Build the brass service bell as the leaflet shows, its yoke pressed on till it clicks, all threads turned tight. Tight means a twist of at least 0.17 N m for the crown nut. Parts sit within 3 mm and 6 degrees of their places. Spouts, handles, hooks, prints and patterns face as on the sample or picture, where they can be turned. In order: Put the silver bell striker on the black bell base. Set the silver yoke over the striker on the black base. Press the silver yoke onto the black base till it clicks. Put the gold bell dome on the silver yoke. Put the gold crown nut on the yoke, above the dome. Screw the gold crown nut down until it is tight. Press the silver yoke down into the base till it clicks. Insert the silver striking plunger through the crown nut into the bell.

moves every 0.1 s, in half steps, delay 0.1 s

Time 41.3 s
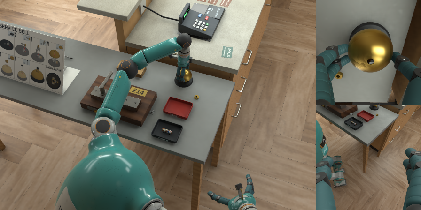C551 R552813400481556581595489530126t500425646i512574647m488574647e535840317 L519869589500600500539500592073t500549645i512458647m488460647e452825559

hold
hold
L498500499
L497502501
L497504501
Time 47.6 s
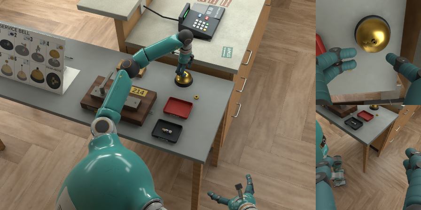C551 R552813400481556581595489530126t500425646i512574647m488574647e535840317 L522860583500600501560499580046t500536635i512474631m488473631e455822557

L523520456500550500500t500493496
L524520458499550502500t500500502m500501500
L523522460499550502500t500502502i500504498m500504498
L524524458500550500500t500497500i500500499m500500499
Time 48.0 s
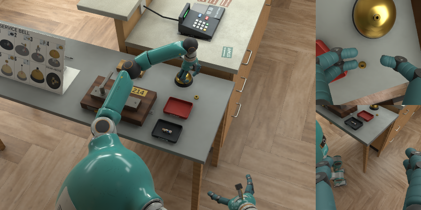C551 R552813400481556581595489530126t500425646i512574647m488574647e535840317 L527864574499600501586500552037t500529631i512476631m488475631e458824557

L522526459500550500500t500496498i500499500m500499500
L521526461498550499500
L523528462498550499500
L522528464500548500500
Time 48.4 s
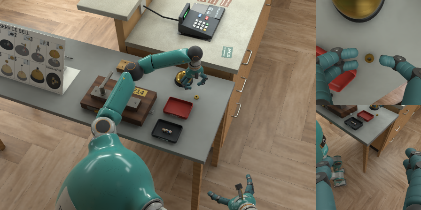C551 R552813400481556581595489530126t500425646i512574647m488574647e535840317 L532870565500600500599500516034t500526630i512476630m488476630e460827557

L518530467500546500500
L511530477500532500500
L504526491500516500500
L500518500
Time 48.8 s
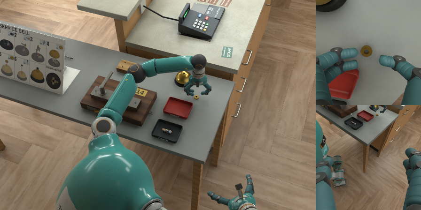C551 R552813400481556581595489530126t500425646i512574647m488574647e535840317 L535876559500600500599500487034t500526630i512476630m488475630e462830556

hold
L500500500
hold
hold
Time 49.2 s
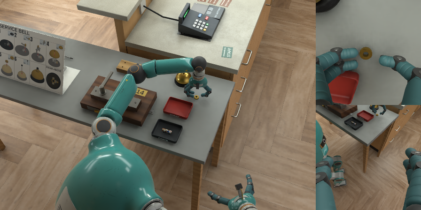C551 R552813400481556581595489530126t500425646i512574647m488574647e535840317 L535878559500600500599500486034t500526630i512476630m488475630e462831556

hold
L500502500
L498504499e496494500
L496506500
L496506500
L496510500
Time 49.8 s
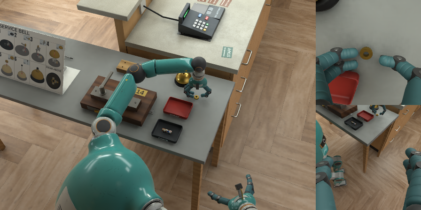C551 R552813400481556581595489530126t500425646i512574647m488574647e535840317 L535878559500600500599500486034t500526630i512476630m488475630e461830557

L496508498
L498508499
L500508500
L500508500
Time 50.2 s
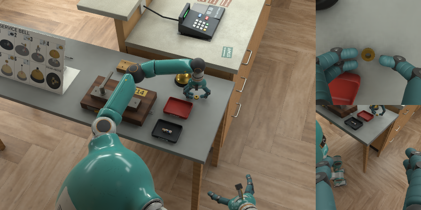C551 R552813400481556581595489530126t500425646i512574647m488574647e535840317 L534880559500600500599500486034t500526630i512476630m488475630e460831557

L500508500
L500506500
L500506500
hold
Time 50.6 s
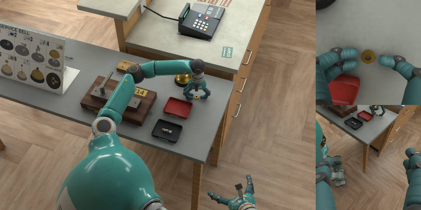C551 R552813400481556581595489530126t500425646i512574647m488574647e535840317 L534882559500600500599500486034t500526630i512476630m488475630e460831557

L500504500
L500504500
L500506500
L500508500
L500500500
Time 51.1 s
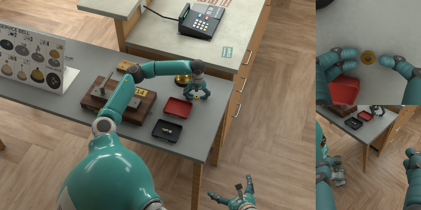C551 R552813400481556581595489530126t500425646i512574647m488574647e535840317 L534882559500600500599500486034t500526629i512475630m488475630e460832557

Lm500500501
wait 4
Lt500495500i500505500m500505500
hold
Li500505500m500505500
Lt500497500i500505500m500505500
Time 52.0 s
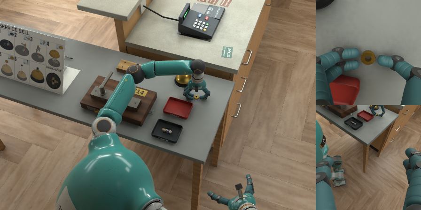C551 R552813400481556581595489530126t500425646i512574647m488574647e535840317 L534882559500600500599500486026t500522630i512479630m488479630e460832557

Li500505500m500505500
Lt500497500i500505500m500505500
Lt500501500i500500501m500505500
Li500499500m500505500
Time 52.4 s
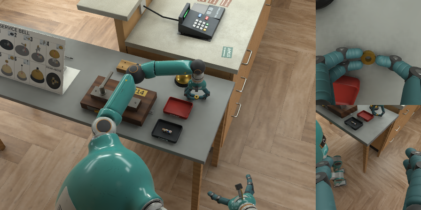C551 R552813400481556581595489530126t500425646i512574647m488574647e535840317 L534882559500600500599500486019t500520630i512483631m488485630e460832557

Lm500505500
Lt500497499i500502499m500500499
Lt500495498i500504499m500500499
Lt500495498
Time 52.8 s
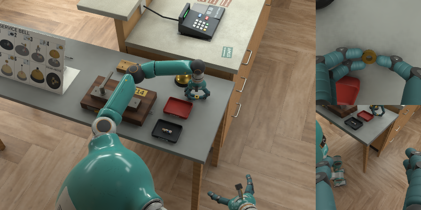C551 R552813400481556581595489530126t500425646i512574647m488574647e535840317 L534882559500600500599500486017t500520629i512483631m488487630e460832557

L500496500t500495498i500504499m500502499
L500490500t500497499m500501499
L495474511498494499500
L484452534498482499500
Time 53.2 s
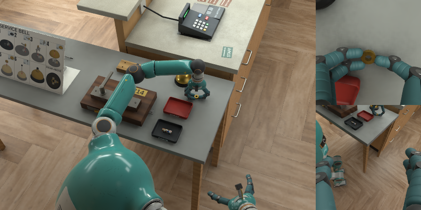C551 R552813400481556581595489530126t500425646i512574647m488574647e535840317 L534881559500600500599500487016t500519629i512483631m488487630e460831557

L473436556500472500500
L465434572500466500500
L462438579500464500500
L458440582500464500500
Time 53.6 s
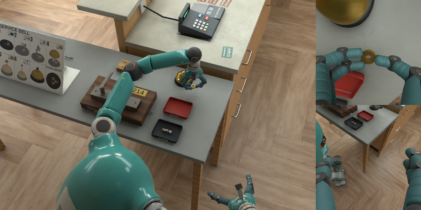C551 R552813400481556581595489530126t500425646i512574647m488574647e535840317 L528868572500600499600500509016t500519629i512483631m488487630e456825558

L460452579500466500500
L465470574502470501500
L475488552502478501500
L489504523
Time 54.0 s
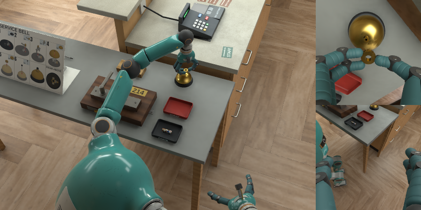C551 R552813400481556581595489530126t500425646i512574647m488574647e535840317 L520859589500600499594500534016t500519629i512483631m488487630e456822557

L497508505
hold
hold
L501502498
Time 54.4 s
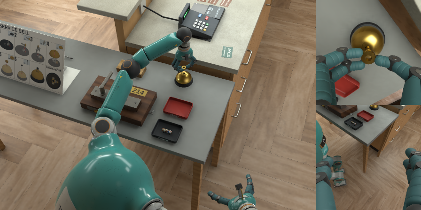C551 R552813400481556581595489530126t500425646i512574647m488574647e535840317 L519860590500600500594500534016t500519629i512483631m488487630e456823557

L501506498
L501508498
L499510497
L499510497
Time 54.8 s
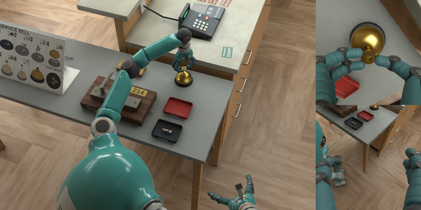C551 R552813400481556581595489530126t500425646i512574647m488574647e535840317 L519862589500600500594500534016t500519629i512483631m488487630e455823558

L501510498
L501510498
L500512500i500505497m500501500
L500512500
